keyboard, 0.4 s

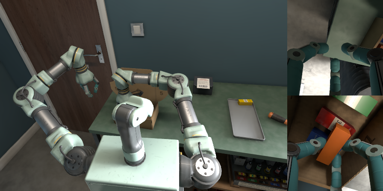R -151 703 765, 0 100 0, -29 0 -96, 26, tips 0 -26 146, 15 12 145, -15 12 145. L -346 587 825, 5 100 7, 83 -8 55, 26, tips 0 21 146, 18 -11 147, -18 -10 147. Base. Camera 1580, -5 61 79, 100 9 0

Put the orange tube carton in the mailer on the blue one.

R> f1 s1 z19 thumb 0 -15 3 index 16 9 5 middle -16 9 5 L> x1
